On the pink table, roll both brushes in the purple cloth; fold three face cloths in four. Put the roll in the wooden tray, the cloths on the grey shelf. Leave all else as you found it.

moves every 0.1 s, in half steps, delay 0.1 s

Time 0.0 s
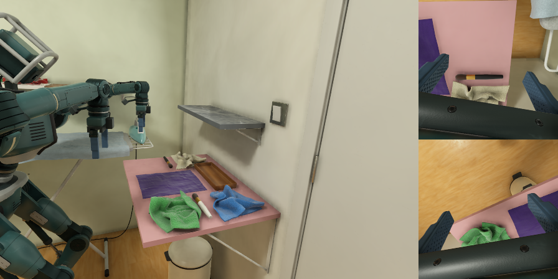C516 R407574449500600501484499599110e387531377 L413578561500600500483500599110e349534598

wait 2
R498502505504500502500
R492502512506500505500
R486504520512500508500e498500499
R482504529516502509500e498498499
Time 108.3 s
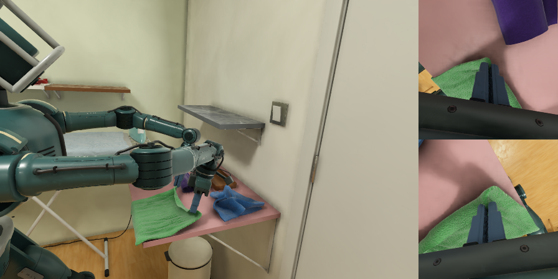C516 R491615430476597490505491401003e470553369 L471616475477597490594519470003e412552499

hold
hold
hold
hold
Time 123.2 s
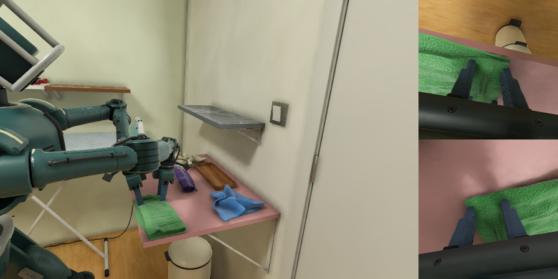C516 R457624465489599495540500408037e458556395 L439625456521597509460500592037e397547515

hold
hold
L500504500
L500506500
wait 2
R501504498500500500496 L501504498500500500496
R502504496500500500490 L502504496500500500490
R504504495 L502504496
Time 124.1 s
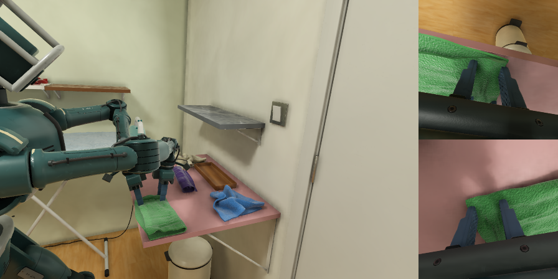C516 R457624465489599495540500408029e458556395 L439625456521597509460501592029e397547515

R504504495500500500494 L502504496501500503494
R502504495 L502504495
R502504495500500500494 L502504495500500500495
R502504495 L500504496
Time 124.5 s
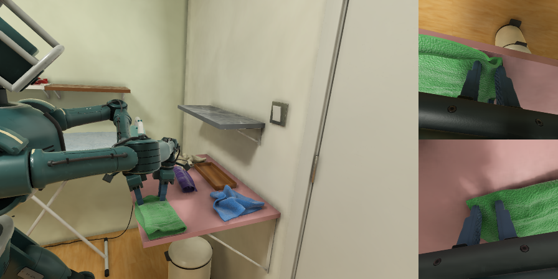C516 R458624464489599495540500408016e459556393 L440625455521597509460500592017e398547514

R502504495500500500495 L500504496500500500494
R502504495 L501504494
R502504495500500500496 L501504494499500502496
R503504493 L501504494
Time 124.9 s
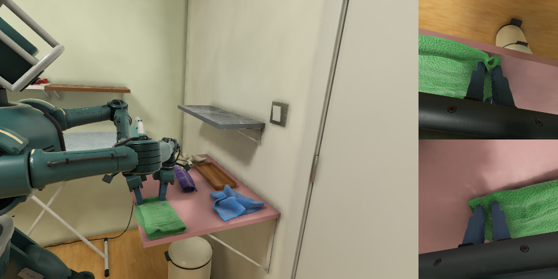C516 R458624463489599495540500408006e460556392 L440625454521597509460500592008e399548514

L502504495
R503504497
hold
hold
hold
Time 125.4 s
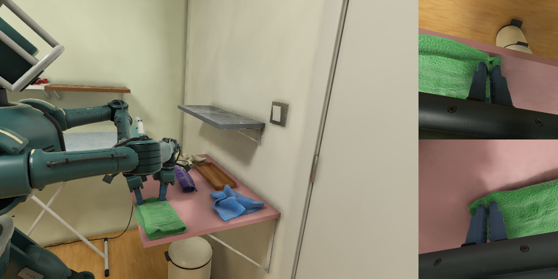C516 R458624463489599495540500408006e460556392 L440625454521597509460500592008e400548513

L499504497
R502504496
hold
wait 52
R504494495502500501500 L501496494502500501500
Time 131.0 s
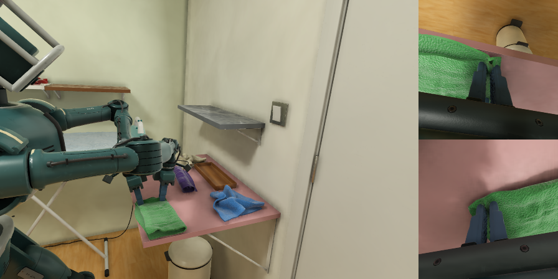C516 R458624462489599495540500408006e460555391 L440625453521597509460500592008e400548513

R508484488505502502500 L504486491505500502500
R511474481509502504500 L507474484509498504500
R513466477511502505500e523476453 L512466479511496505500
R514462473513502506500 L513462475513496506500e534472458
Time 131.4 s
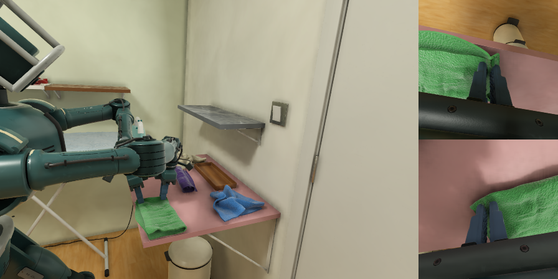C516 R460619459486599501539506408006e464552384 L442620450518597515459493591007e404545508

R515462472515502507500 L514462473513496506500e535470452
R516468470515502507500 L516468470513498506500e535472448
R517476468513502506500 L517476466513498506500e535482446
R519480467513502506500 L518480464515496507500
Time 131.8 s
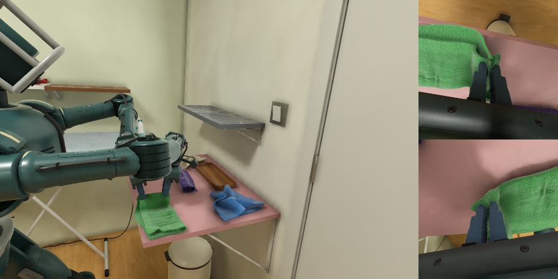C516 R463612452482598512537518409006e469550371 L445613444514596525457483589007e412539497

R521484463515502507500 L519486463515496507500
R523492460514500508500 L520490461513496506500
R523494460515502507500 L521492459513496506500
R520498461513502506500 L521498459513498506500
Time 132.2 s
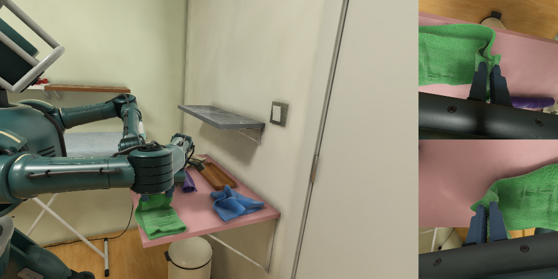C516 R468609444478595523535529411006e472552357 L450610436508593536455471585007e419538483

R520504461513502506495 L521504459513498506500
R522512462511502505500 L520512461511498505500
R522520462511500505500 L519518463511498505500
R520522465511500505500e496516450 L518522464509498504500
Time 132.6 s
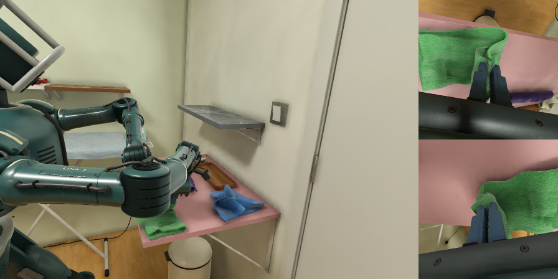C516 R473611435474592531533538414004e472556345 L454612427504590544455462581007e424541469

R518526464509502504500 L518526464509498504500
R517528466507502503500 L517530466507498503500
R516530470507500503500 L514530469507498503500
R513526477507500503500 L511526476505498502500
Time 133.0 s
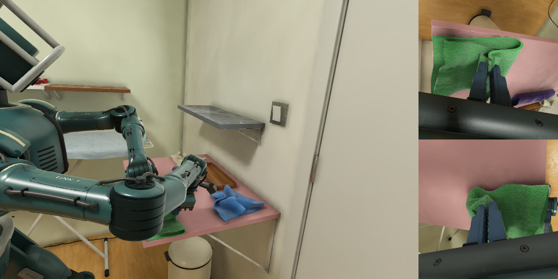C516 R476617428472589537531545416004e471560336 L458618420500587550455456578007e426547456

R509520484 L507520484
R506512492502502501500 L504512491
L502506496500500500500
hold
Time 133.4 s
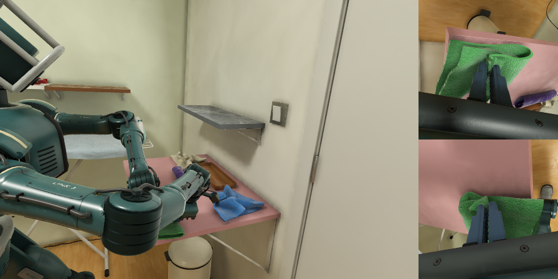C516 R478620426471588539530547417004e470562334 L459621418500586551455454577007e426550452

hold
R501502498
R502502495
R507502490
R507502490
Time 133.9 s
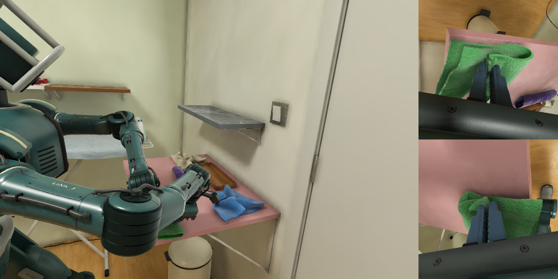C516 R478620425471588539530547417004e470562333 L459621418500586551455454577007e426550452

R506502492
R505502494
hold
L499502497
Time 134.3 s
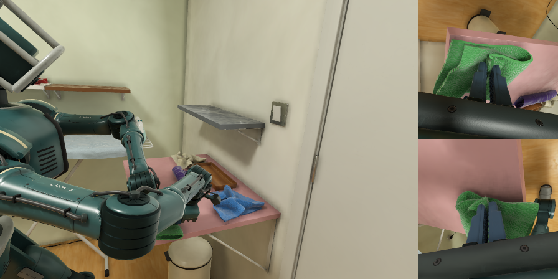C516 R479620423471588539530547417004e470562332 L459621418500586551455454577007e426550452

hold
hold
R503500499500500500510 L500500500500500500497
R503500499498500499509 L500500500499500502506
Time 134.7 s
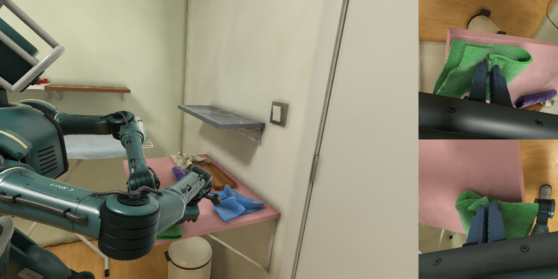C516 R479620423471588538530547417004e470562332 L460621417500586551455454577007e426550452

R503498499 L499498497497500501500
R501498498499500497505 L501498498496500498513
R502498495494500495500 L503500497493502497500
R504500491487498494500 L503502493489502495500e499492517
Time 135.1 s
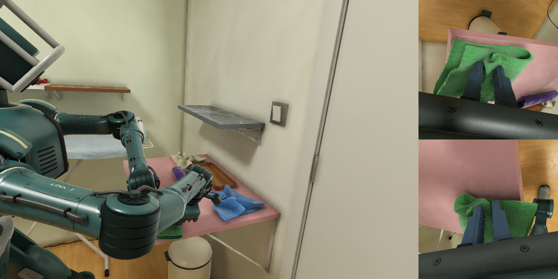C516 R479620423472589537531545416018e470561332 L460621417500587549455456578018e426549453

R507502484479498493500 L507502484482504492500e499492522
R512506474474496488500e506474520 L512504474474506488500e499492526
R513506471474496488500 L514504469473506488500e499498526
R512502468476496489500 L515504467476506489500
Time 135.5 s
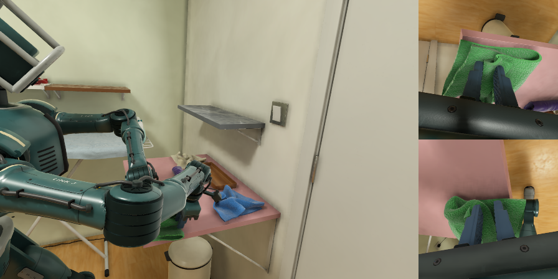C516 R481621419478595522535529411018e471556336 L461622413508593535456472585018e426548458

R514502465476498489500 L516504465478506490500
R516502465480498491500 L516502465480506491500
R513494471483498494500 L513496471484504493500
R511486476488498497500 L509488475489502495500
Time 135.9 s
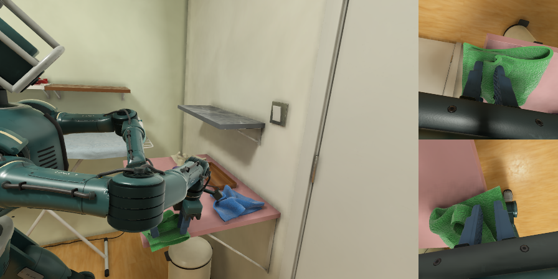C516 R484621411484599506538512408018e471553337 L465622406516597520458488590018e426549461

R507478485493498497500 L507478485493502497500
R503472493 L503472493
R500470500496500498500 L501470498496500498500
R499470502 L499470502496500498500
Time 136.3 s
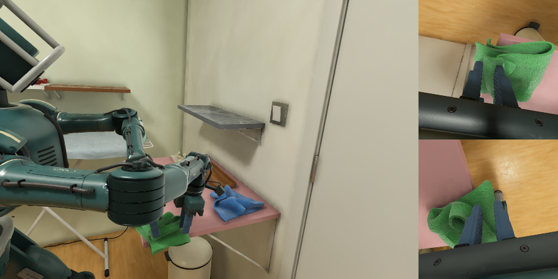C516 R485616408486599501539506408018e471551337 L466617403518597515459494591018e426547461

R499470506498500499500 L499470506
R497470507498500499500e500476511 L496470509498502499500
R496476509496500498500e499480513 L496476509e495480515
R496482509 L496482509498500499500
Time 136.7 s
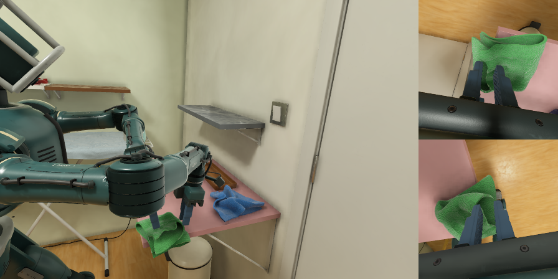C516 R485610409487599499539505408018e471547338 L465611404519597513459496591018e425545464

R498492505 L498492504
hold
R500500500
hold
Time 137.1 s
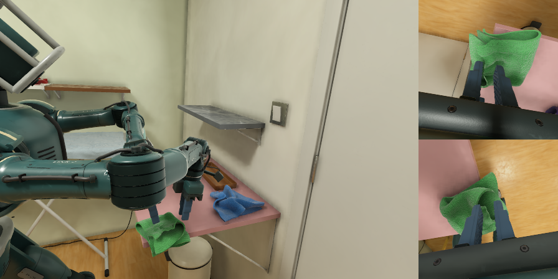C516 R484608411488599498539503408018e471546340 L465609405520597512459497591018e425543466

hold
hold
hold
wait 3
R501498503 L496496509499508502500
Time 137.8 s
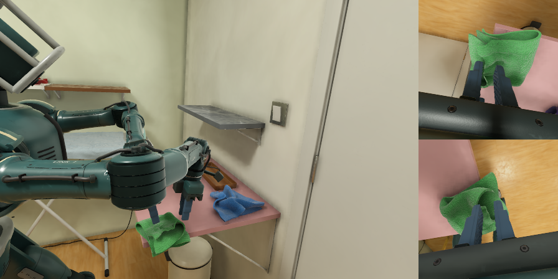C516 R484608411488599498539503408018e471546339 L465609405519597512459497591018e425543466

R504496506501504498500 L494492517500516504503
R506496511499506497500 L492488527502524505500
R508494512500508496503 L490486533502532505500
R508494512500510496500 L488484536501534507500
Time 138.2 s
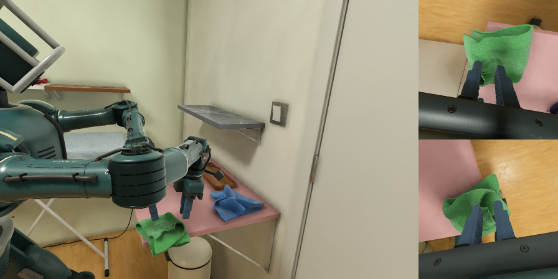C516 R485607412489599498536503407018e471546341 L463607409518598510472495596021e423542472

R507494514500510496500 L487484538501534507500
R507496514498508495500 L489486539501536507500
R508496512498508495500 L490488537503536508503
R506496511500510496500 L489490534503534508500e485490533
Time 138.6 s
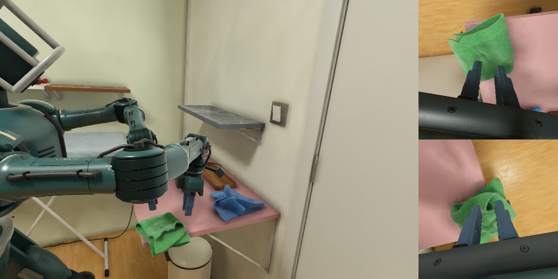C516 R487606415492600498530501405021e471545344 L461604417515599507499493600021e420541482

R506496511500510496503 L489490534502534505503
R508496512500510496500 L490492537501534507500
R507498514500508496500 L490494537501534507500
R508500512500508496500 L491498535504534506500
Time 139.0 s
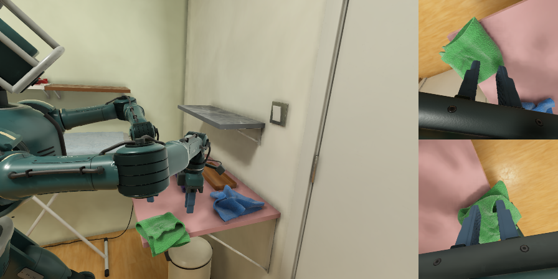C516 R488605418495600499523500403024e472544346 L459602425512599504525493597025e417540489

R508500512499510497500 L491500535502534505500
R507498514501512498500 L491500535502536505500
R505500513500512500500 L493500536501536503500
R506500511500510500500 L493500534501536503500
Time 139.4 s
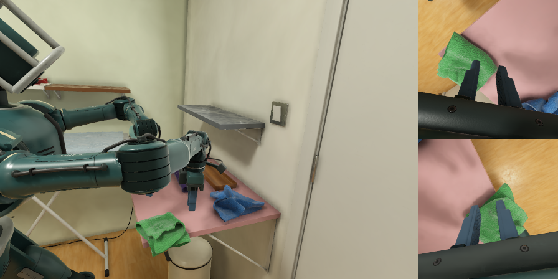C516 R490605421497600499515499401024e472544349 L456601433509600503550493586025e413542496

R505500513500510500500 L493500534501534503500
R505500513501512498500 L493500534501534503500
R506502511501512498500 L493500534502536501503
R506502511501510498500e499494513 L493500534501536503500e480498524
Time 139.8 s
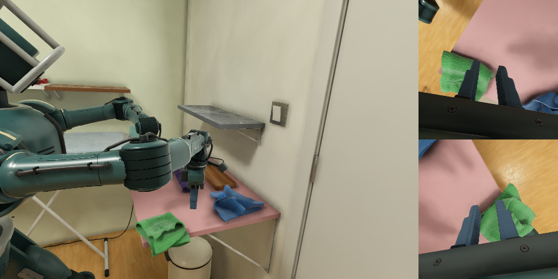C516 R491605423498600499507499400024e472544352 L455601440508600501571494570026e409543503

R507502514500512500500 L493500534501536503500
R507500514500512500500 L493500534501534503500
R506502511501510498503 L493500534501534503500
R506502511501510498500 L494500532503536503500
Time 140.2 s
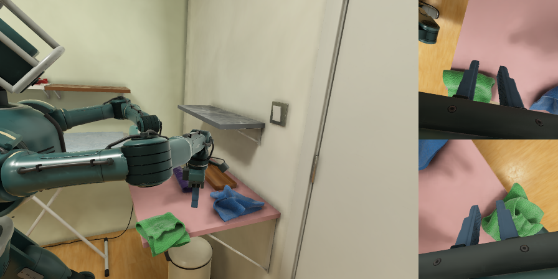C516 R492605426498600499498499400024e471544355 L454601448506600500587495549028e404544508

R506502511501512498500 L493500534503536503500
R506502511500512500500 L495500535501536503500
R506502511500510500500 L496500533501534503500
R505502513501510498500 L496500533501534503500
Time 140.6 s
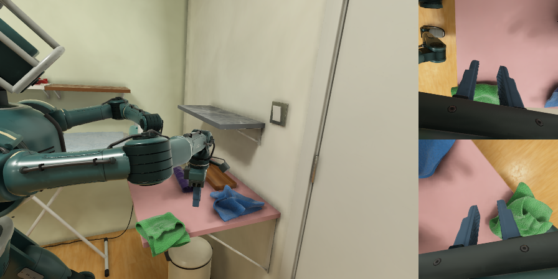C516 R494606429498600500490500401027e471544358 L452601455504600500597496524028e400545512

R506504511501512498500 L496500533501536503500
R506504511498512499500 L496500533502536501500e483498514
R506504511498512499500 L496500533502536501500e483496512
R505504513501510498500 L496500533501536503500
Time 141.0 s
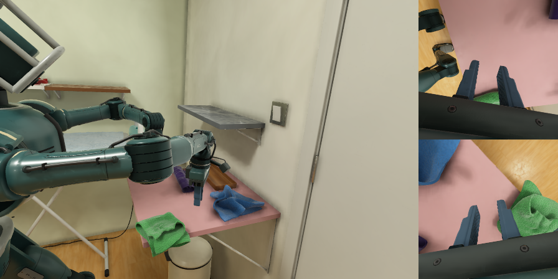C516 R495607431499600499481499402027e471545361 L451601462502600500600498497028e396545515

R506506511501510498500 L499500532501534503500
R505504509500508500500 L499500526501528503500
R504502506500506500500 L498500519502520501500
R503502503
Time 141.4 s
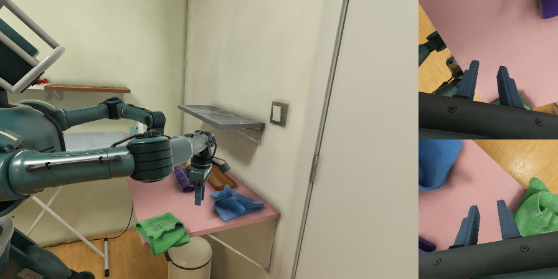C516 R496608433500600500475500403027e471546363 L451601468500600500597500474028e394546517

L499500502
R500500500
hold
B501500500
B509497500
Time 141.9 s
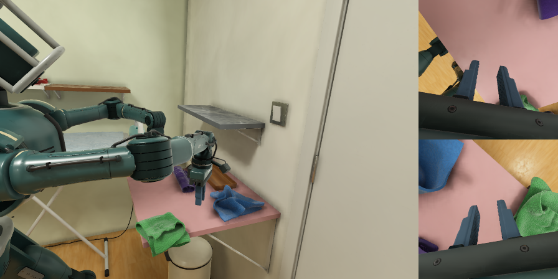C516 R496608434500600500474500403027e471546364 L451601469500600500596500472028e394546518

B523491500
L504502500499500502500 B535486500
B538485501
R500500500500502500500 B532488501
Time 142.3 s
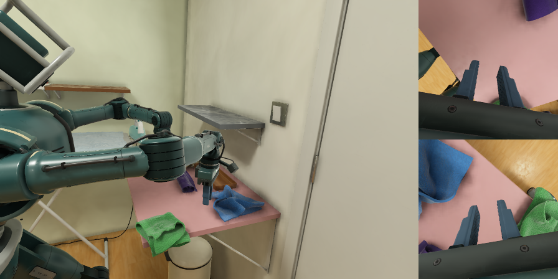C516 R508608434500600500474500403027e484546364 L462601469500600500596500472028e407546518

R497498501 B516494500
hold
hold
hold
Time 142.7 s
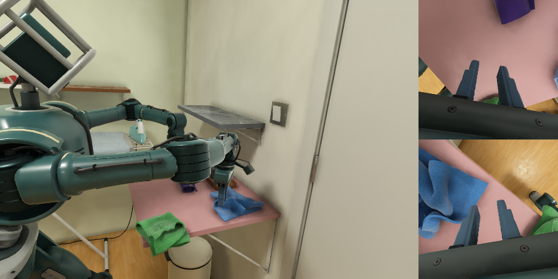C516 R514608435500600500473500404027e489546364 L469601470500600500596500472028e412546518

hold
hold
hold
R504512502
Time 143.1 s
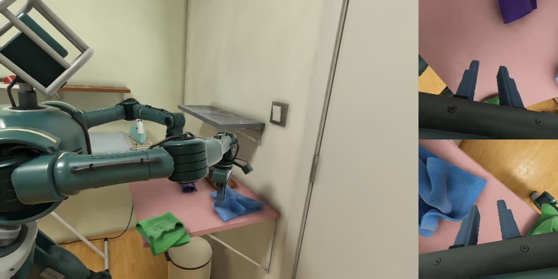C516 R514608435500600500473500404027e488546364 L468601470500600500596500472028e411546518

R509526504500498500500
R515540507500496500500
R516546507500494500500
R516546507500494500500
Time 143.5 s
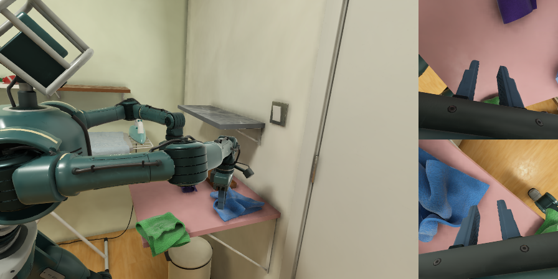C516 R516614436500600500475500403027e488550367 L469601470500600500596500472028e411546518

R513540506500496500500
R509532504501496498500
R506526501
R504522502
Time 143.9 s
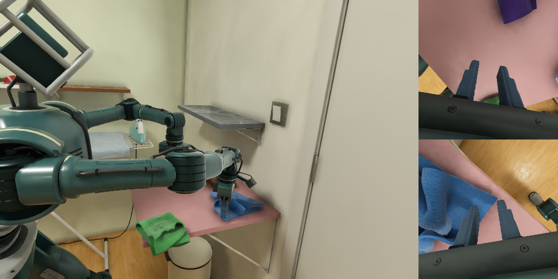C516 R519622437500600500478500402027e488555369 L469601470500600500596500472028e411546518

R504518502
R502512501
R500508500
hold
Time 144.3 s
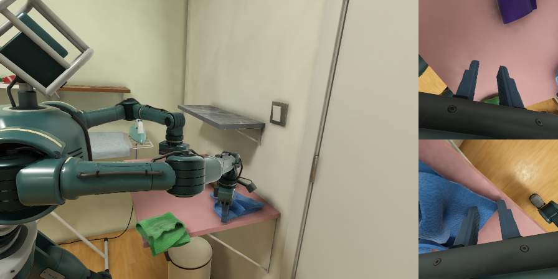C516 R519625437501600500478500402027e488557370 L469601470500600500596500472028e411546518

hold
R501506503499500502495
R501506503499500502490
R501506503
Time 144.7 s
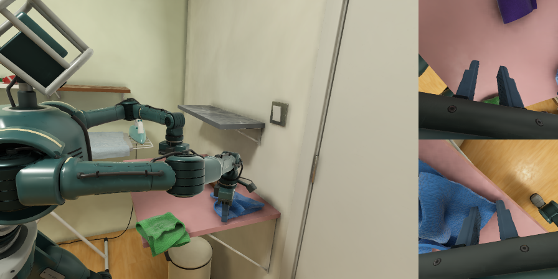C516 R520625438500600501478501402017e488557371 L469601470500600500596500472028e411546518

R501506503498500499494
R500506504
R501504503499500502496
R500504504499500502500
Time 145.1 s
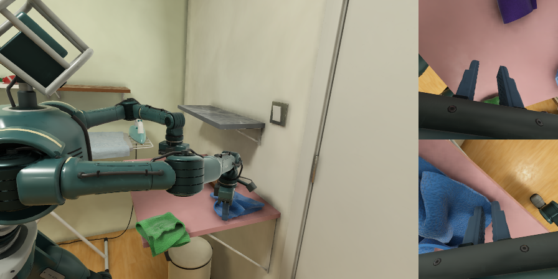C516 R520625439500600500479500402005e487557372 L469601470500600500596500472028e411546518

R500506504
hold
hold
R500506500500500500495
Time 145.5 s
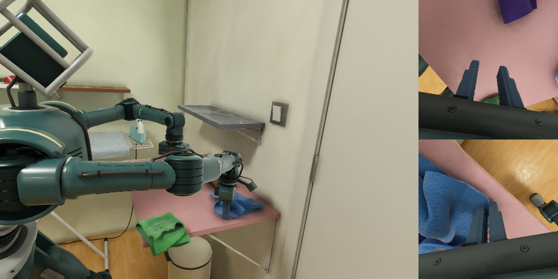C516 R520625439500600500478500402005e487557373 L469601470500600500596500472028e411546518

R499504502
hold
hold
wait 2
R497506497500500500514
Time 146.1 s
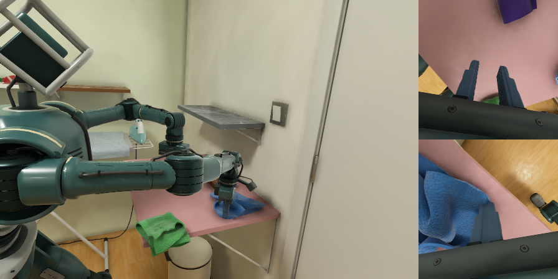C516 R520625439500600500478500402000e487557373 L469601470500600500596500472028e411546518

R497506492500500500521
R498506490e503492493
R498506490500500500517
R498504490
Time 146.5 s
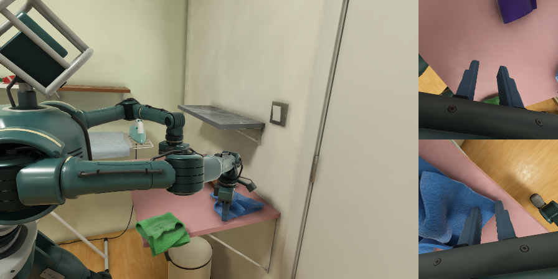C516 R519625438501600500478500402027e488556371 L469601470500600500596500472028e411546518

R499504493
hold
hold
R500496496
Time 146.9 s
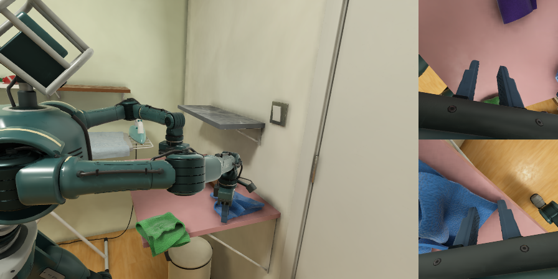C516 R519625437501600501478501402028e488556370 L469601470500600500596500472028e411546518

R500486496497502501500
R501486498497512501500
R499490502500522500500
R499496502500528500500
